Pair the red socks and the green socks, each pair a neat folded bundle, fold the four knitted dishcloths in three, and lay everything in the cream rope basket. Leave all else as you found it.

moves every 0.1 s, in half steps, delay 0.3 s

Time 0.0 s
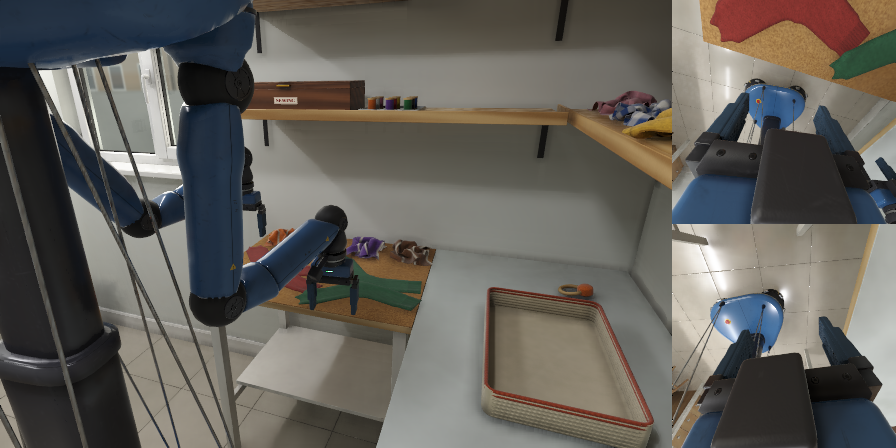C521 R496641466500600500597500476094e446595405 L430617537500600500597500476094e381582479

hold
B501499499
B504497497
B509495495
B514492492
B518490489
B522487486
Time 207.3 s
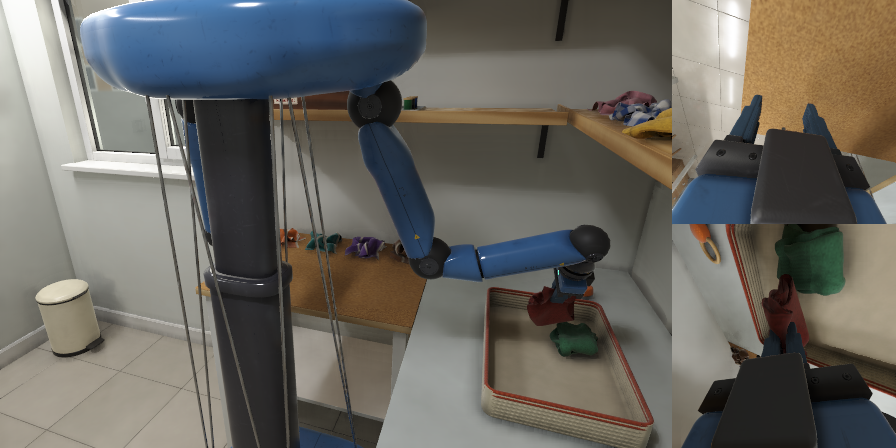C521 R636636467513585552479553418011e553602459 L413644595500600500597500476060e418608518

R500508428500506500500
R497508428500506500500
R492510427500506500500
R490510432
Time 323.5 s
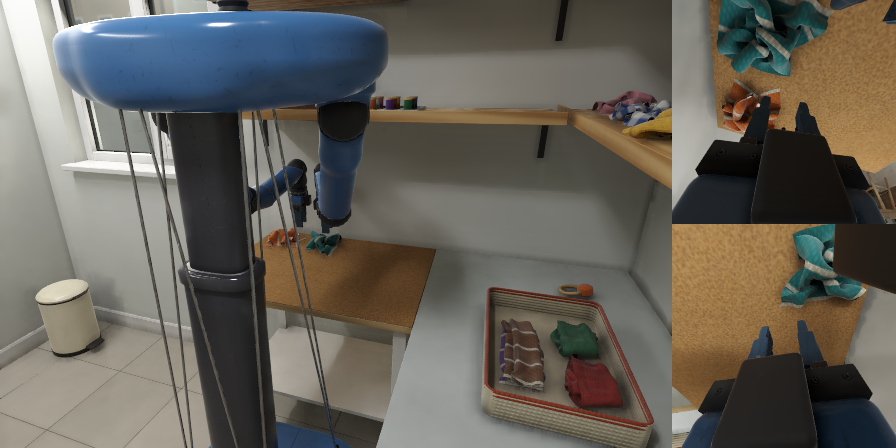C521 R490644614502599510524490597038e498596530 L463644633502599510477511403038e426596556

R501532499e500534500 L500532500e500534500
R500526500e500530500 L500526500e500530500
R499514501e500516500 L500514500e500516500
hold
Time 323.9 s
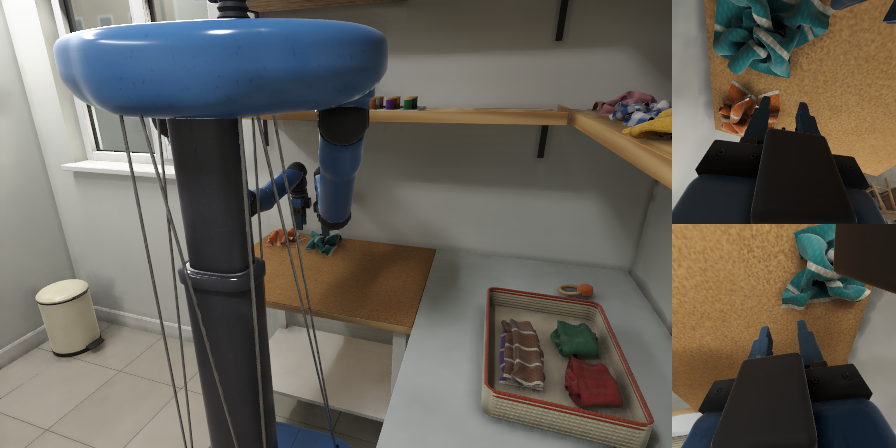C521 R490648614502599510524490597038e498599529 L464648633502599510477511403038e426598556

hold
hold
hold
R502524504497502500500
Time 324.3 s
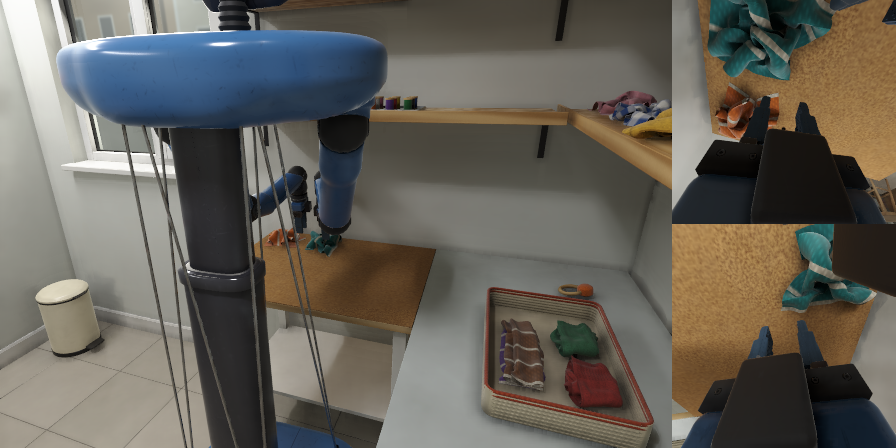C521 R490651614502599510524490597038e498603530 L464651633502599510477511403038e426602556

R502548510496502502500
R502552513496502502500
R503546511496502502497
R503542508496502502500
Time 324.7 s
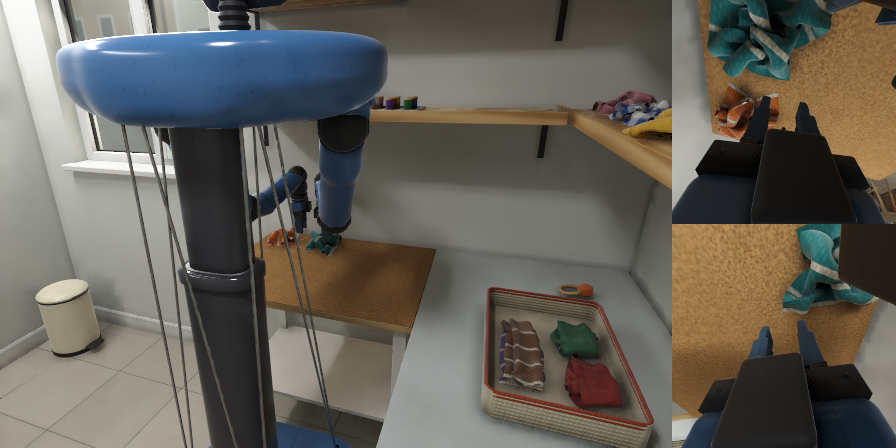C521 R490655615502600509525491597038e498602530 L464651633502599510477511403038e426602556

R502538507496502502500
R500532506494502500500
R500526503496502502500
R500522500499502501500
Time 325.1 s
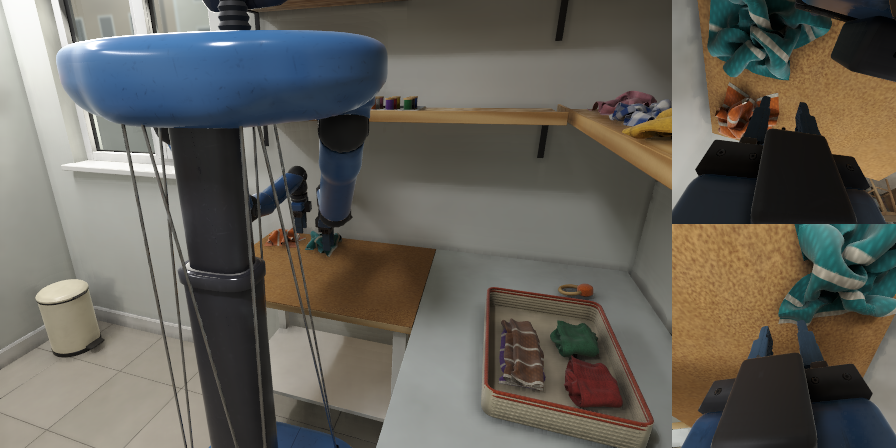C521 R491665617501600505526495596038e498599535 L464651633502599510477511403038e426602556

R501520499
R500514500
R500510500500500500494
R499506501
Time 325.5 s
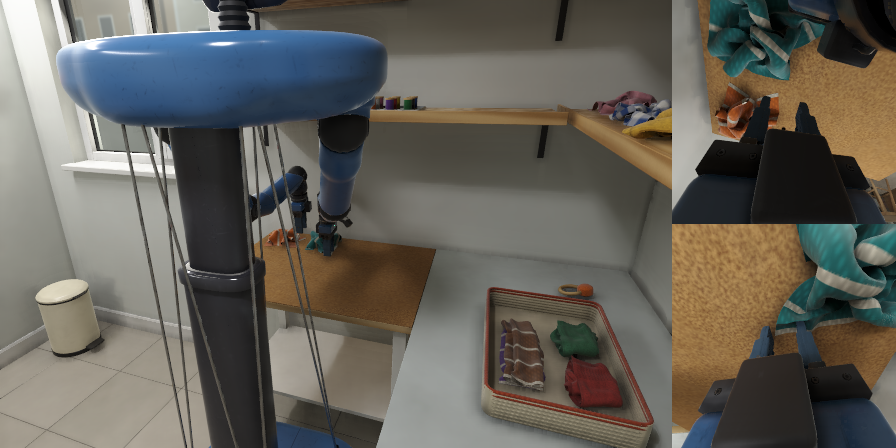C521 R491671618500600502527498596035e498595539 L464651633502599510477511403038e426602556

R500502503501500499490
hold
R500502500500500500490
R500502500
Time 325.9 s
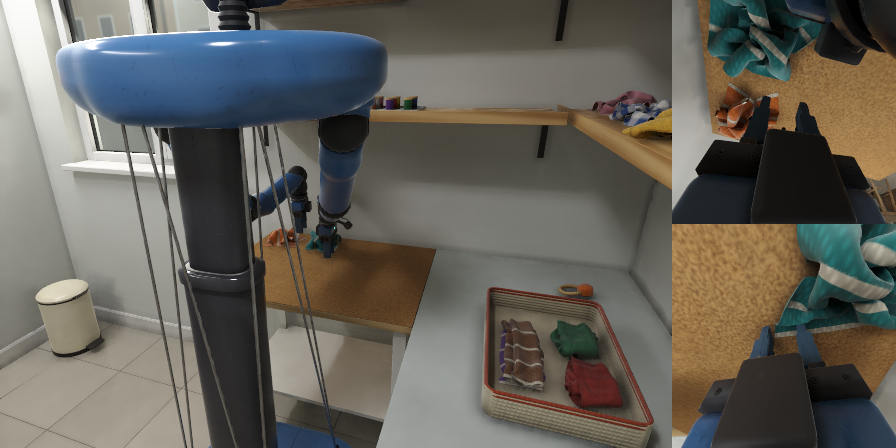C521 R491673618501600502527498596035e498594540 L464651633502599510477511403038e426602556

R501502501500500500497
hold
R501502501501500499495
hold
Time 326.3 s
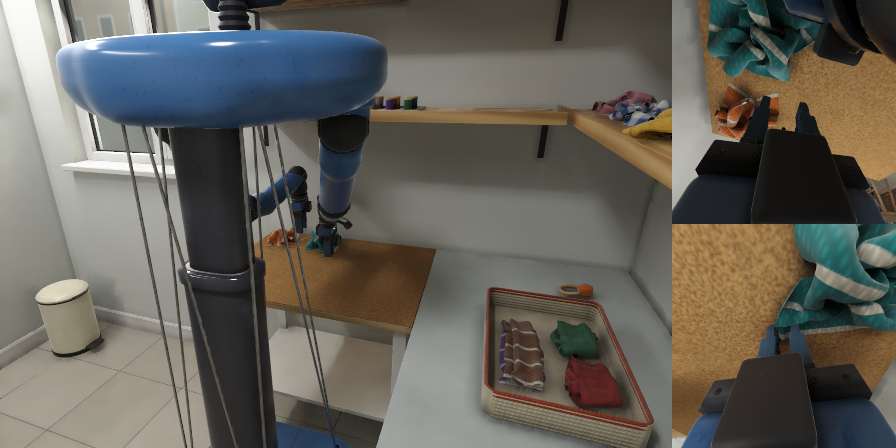C521 R491673619501600503527497596017e498594540 L464651633502599510477511403038e426602556

R501502501503500500494
R501502501503500500494
hold
hold
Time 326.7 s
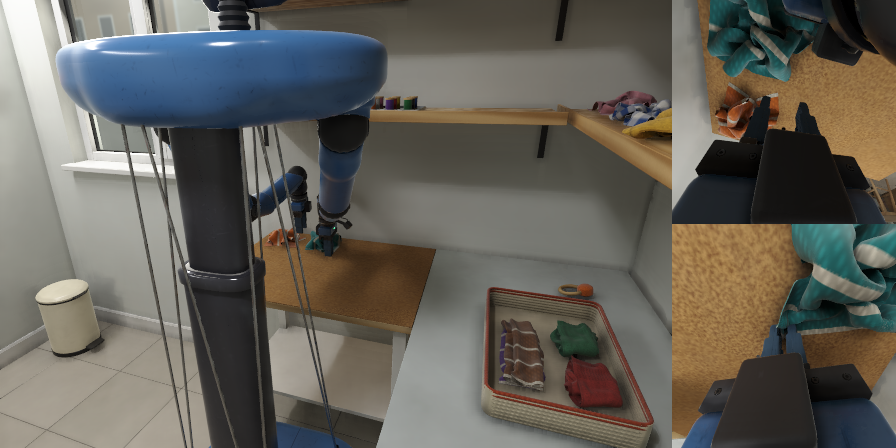C521 R491673619501600504528496596005e498594540 L463651633502599510477511403038e426602556

hold
R501502501
R501500501
R500498500
R500496500
hold
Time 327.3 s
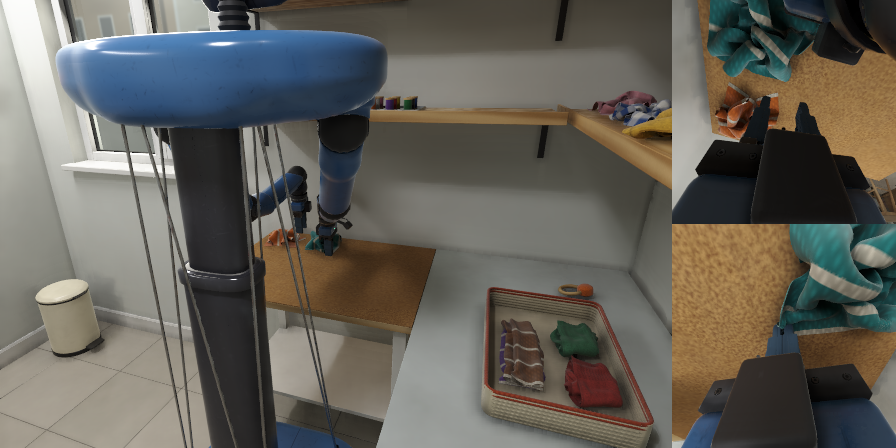C521 R491673619501600505528495596003e498594539 L463651633502599510477511403038e426602556

hold
hold
hold
R504494498
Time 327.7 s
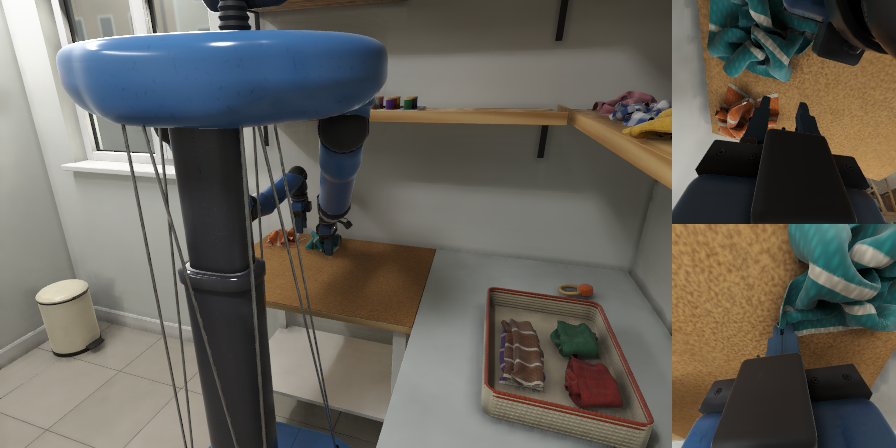C521 R491672620501600505528495596003e498594539 L464651633502599510477511403038e426602556

R510488496
R511486494
R510486496
R510486496
R508486497
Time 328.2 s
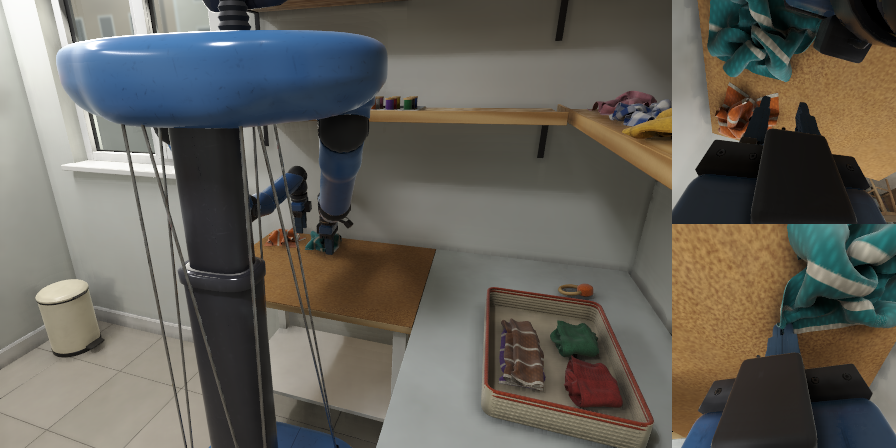C521 R492671619502600505527495596003e498595538 L464651633502599510477511403038e426602556

R506492497
hold
hold
hold
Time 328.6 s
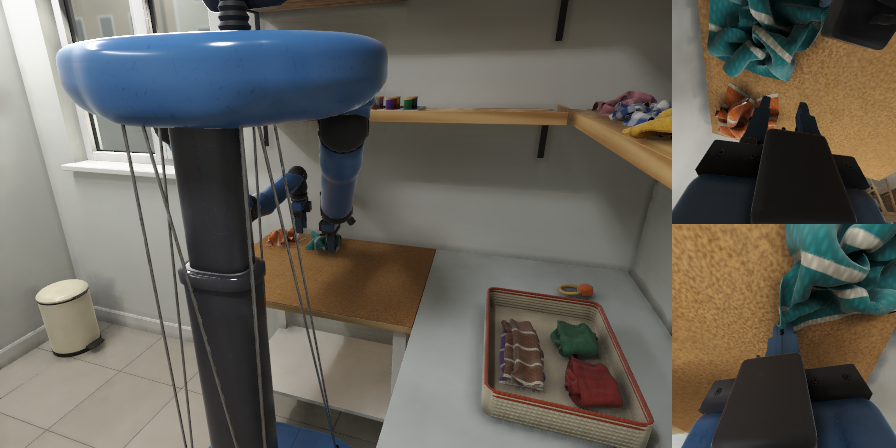C521 R494668618501600505528495596003e499597536 L464651633502599510477511403038e426602556

R511498494
R525498488500502500500
R532500486500504500500
R532500489500506500500
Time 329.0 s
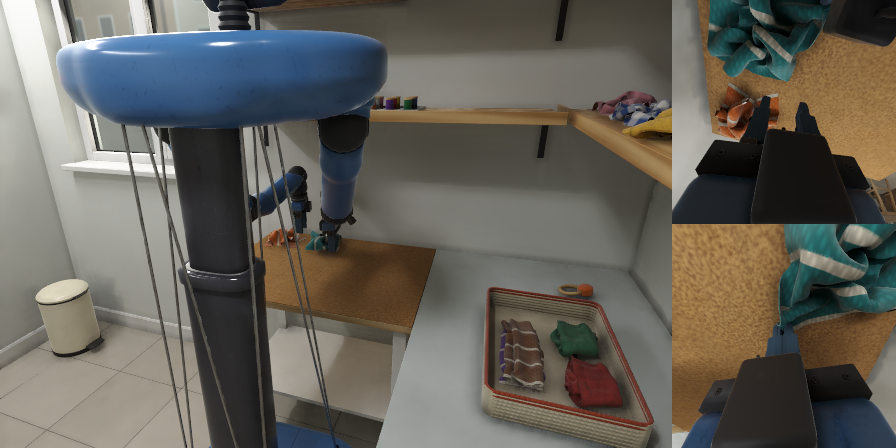C521 R495668618501600505527495596003e500597536 L464651633502599510477511403038e426602556

R531500488
R531498488497504500500
R531498488497504500500
R529498489500504500500
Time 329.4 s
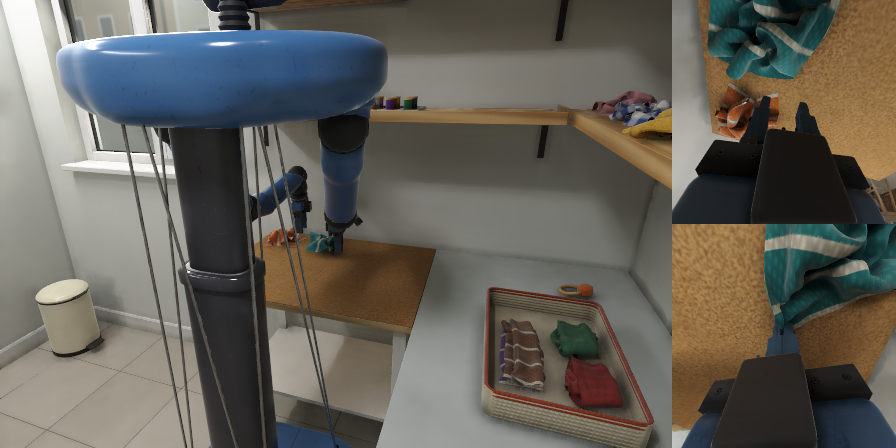C521 R502668615502600505530495595003e502600533 L464651633502599510477511403038e426602556

R529500487500504500500
R529500487500504500500
R531498488500504500500
R531498488499504499500
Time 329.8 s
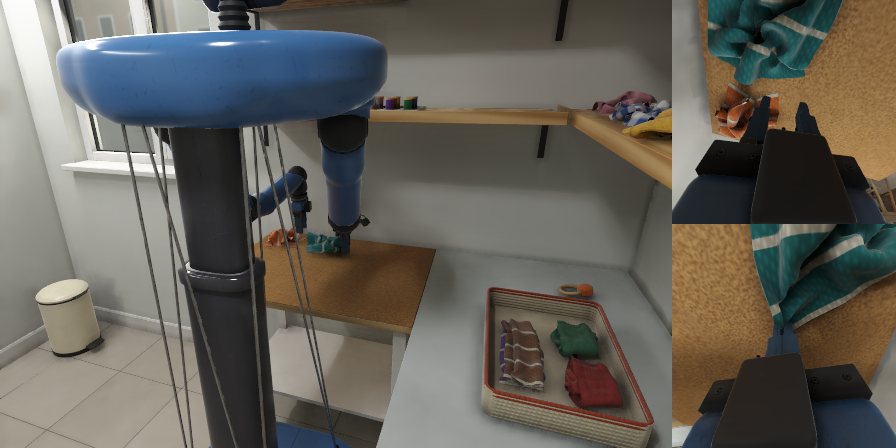C521 R509667613501600504533496594003e505602531 L463651633502599510477511403038e426602556

R531500488497504500500
R528500488
R515498493500502500500
R506498497
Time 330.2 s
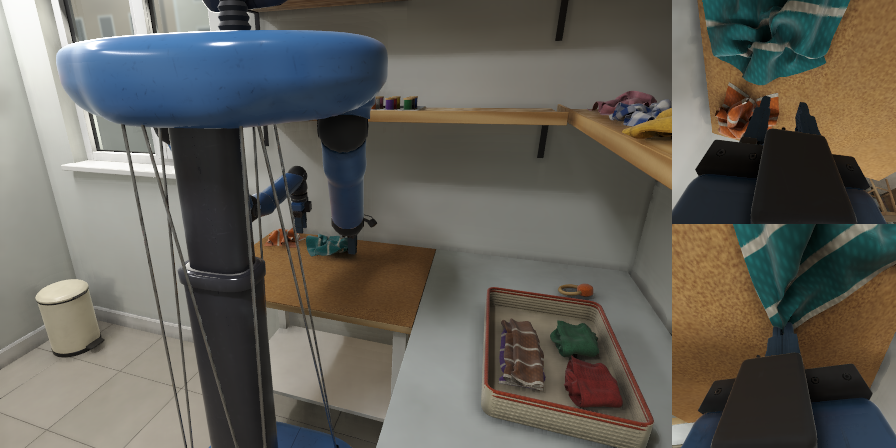C521 R515667610502600503536496593003e508603529 L464651633502599510477511403038e426602556

hold
R500500500
hold
hold
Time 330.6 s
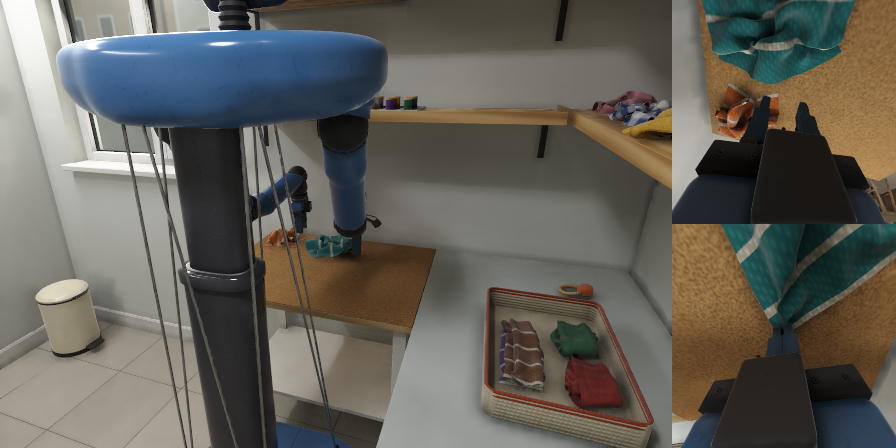C521 R518667609501600503537497593003e509604528 L464651633502599510477511403038e426602556

L510504487500488500500
L518510475497474500500
L522514471497470500500
L523514473497470500500
L523514473496470499500
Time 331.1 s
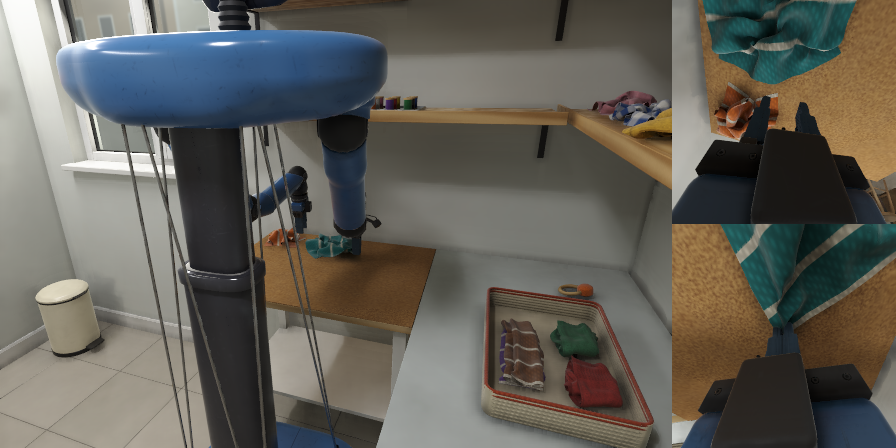C521 R518667609502600503537497593003e509604528 L464651632502599510480511403038e426602556

L521512473496470499500
L522514471497470500500
L523514473497470500500
L523512473497470500500
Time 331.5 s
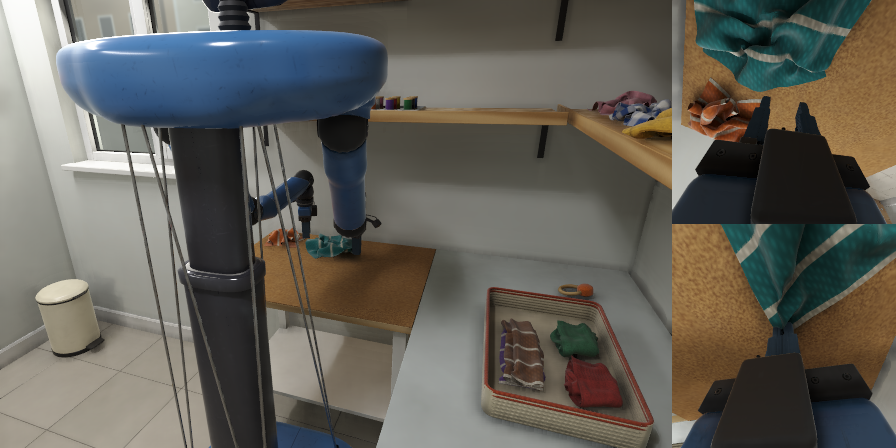C521 R518667609502600503537497593003e509604528 L469654626500600508503508400038e428603553

L522512471497472500497
L521514473497472500500
L521512475497472497500
L512506484499482499500
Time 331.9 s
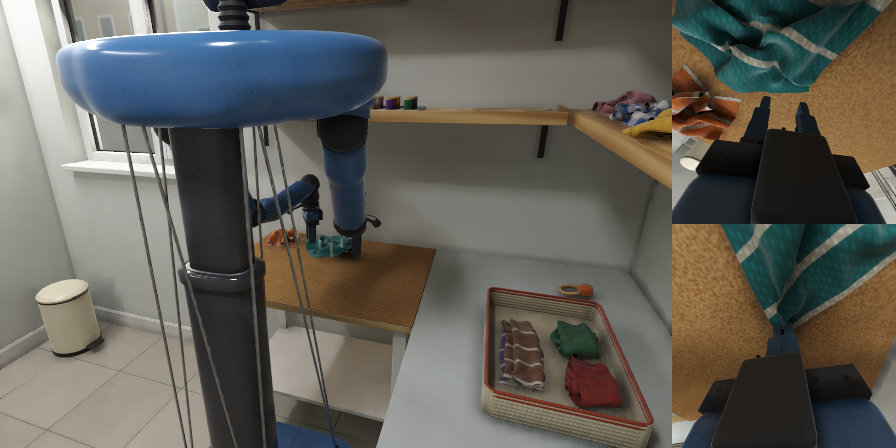C521 R518667609502600503537497593003e509604528 L475658620499600505526506404038e430604551

hold
hold
hold
hold
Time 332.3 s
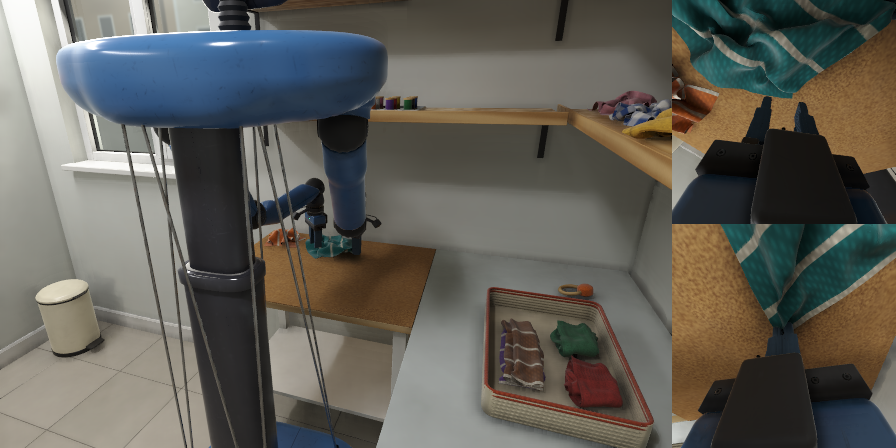C521 R518667609502600503537497593003e509604528 L478660615498600503544504410035e432605549

hold
L496514499499502499500
L491528497499504499500
L490532496500506500500
L491528497500506500500
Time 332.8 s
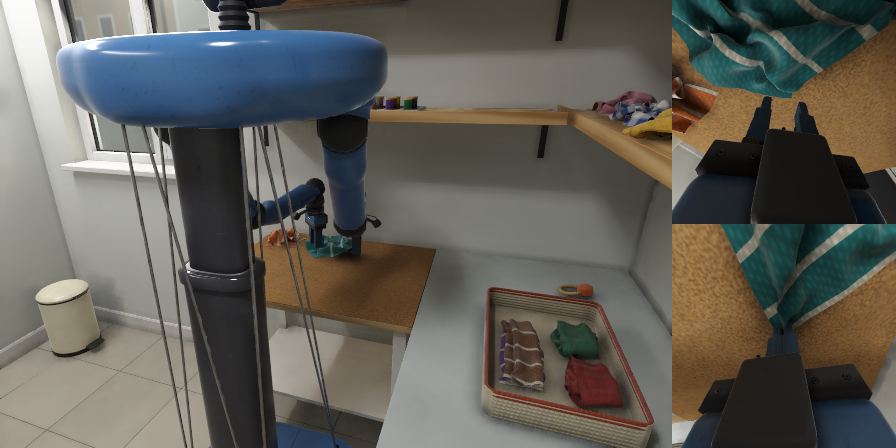C521 R518667609502600503537497593003e509604528 L478660615498600503544504410035e432605549

L493526499499504499500
L496522499499504499500
L499520499
L500520500
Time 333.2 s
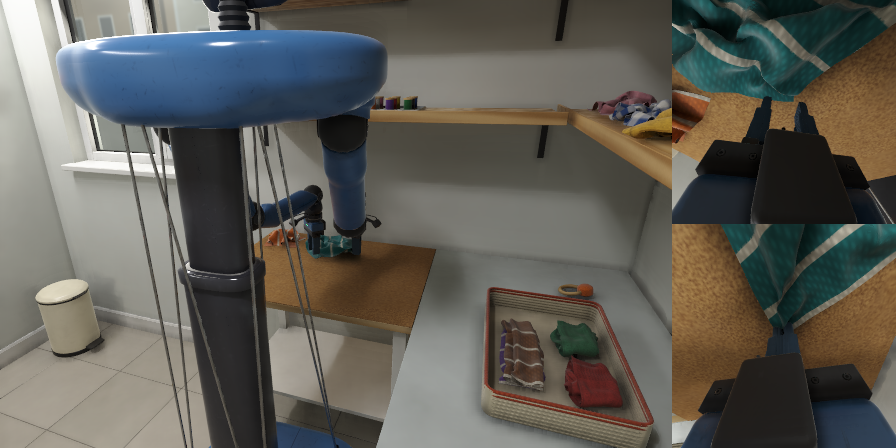C521 R518667609502600503537497593003e509604528 L476667614499600502540503409035e430606548

L500516500
L500510500500500500496
hold
L499502501500500500491
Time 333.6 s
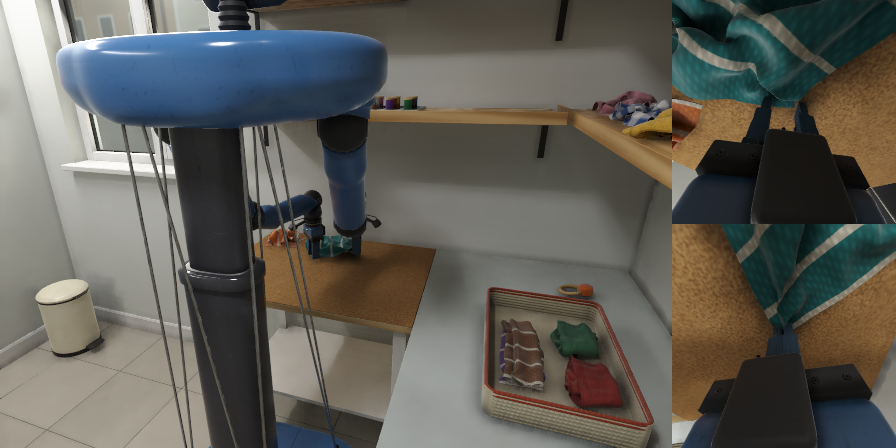C521 R518667609502600503537497593003e509604528 L476672614499600502539502408035e430605548

hold
L499504501501500501495
L497504503
L499502501500500500496
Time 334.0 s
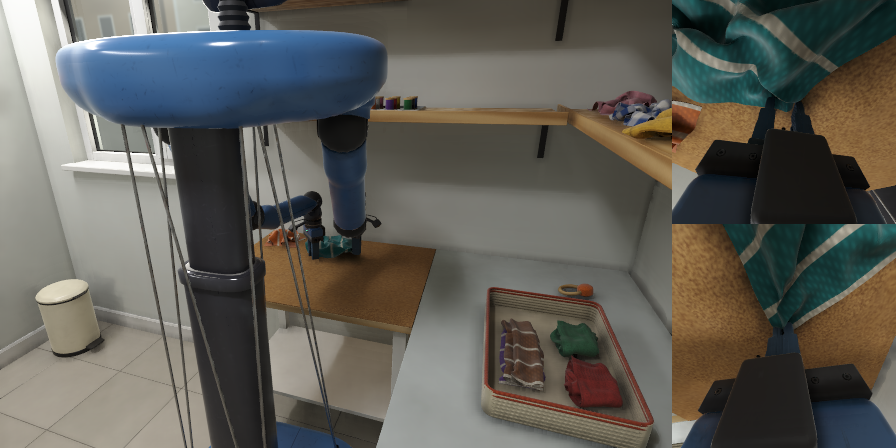C521 R518667609502600503537497593003e509604528 L476673615499600502539502408026e430605549

L497502503500500500500
L499504501500500500495
L499504501501500501500
L499504501501500501494
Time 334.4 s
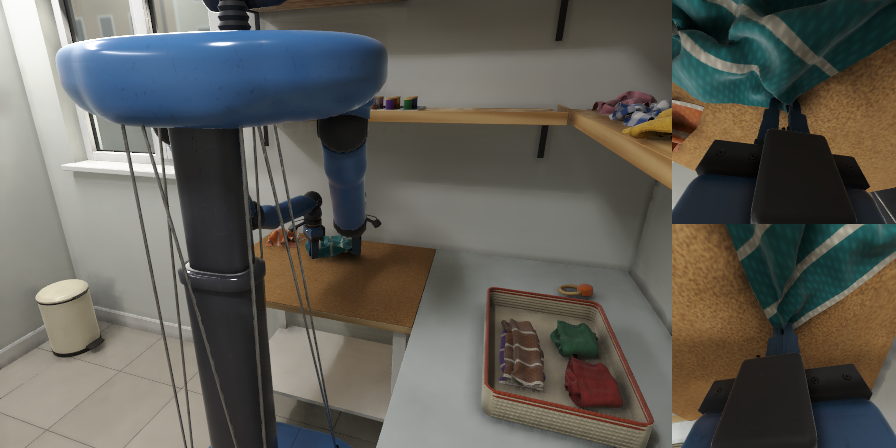C521 R518667609502600503537497593003e509604528 L476673615499600503539503408017e430605549

L499504501501500501494
L497504503501500501500
hold
hold
